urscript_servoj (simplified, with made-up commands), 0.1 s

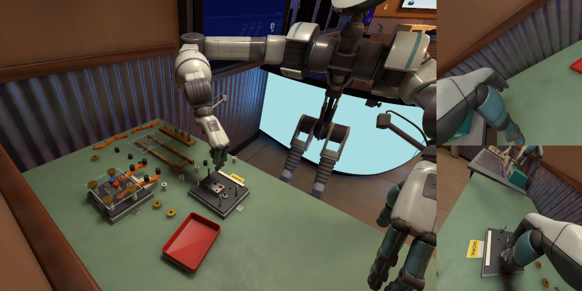R joints 110 67 -96 113 97 -48 -18, 646 -242 112, -2 0 -100, 52 85 -1, 0, tips 21 46 153, 25 71 155, 8 56 78. L joints 84 40 -42 102 45 -93 39, 811 220 240, 0 0 -100, -100 0 0, 119, tips 21 14 152, 30 -130 154, 6 -130 154. Torso joints 483. Base. Camera 1167 80 600, -70 -43 -56, -55 84 4
right: servoj([1.9134, 1.1777, -1.6690, 1.9656, 1.6932, -0.8303, -0.3077])
right: rq_move(255)
right: set_thumb([0.021, 0.046, 0.153])
right: set_index([0.025, 0.071, 0.155])
right: set_middle([0.008, 0.056, 0.078])
left: servoj([1.4648, 0.7016, -0.7389, 1.7722, 0.7941, -1.6145, 0.6873])
left: rq_move(0)
left: set_thumb([0.021, 0.014, 0.152])
left: set_index([0.030, -0.130, 0.154])
left: set_middle([0.006, -0.130, 0.154])
set_torso([0.483])
set_base([0.000, 0.000, 0.0000])

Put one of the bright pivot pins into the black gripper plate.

right: servoj([1.8826, 1.1483, -1.6838, 1.9467, 1.6763, -0.7867, -0.3237])
right: set_thumb([0.022, 0.057, 0.149])
right: set_index([0.026, 0.061, 0.152])
left: servoj([1.4652, 0.7021, -0.7377, 1.7749, 0.7947, -1.6153, 0.6887])
set_base([0.000, 0.000, -0.0001])
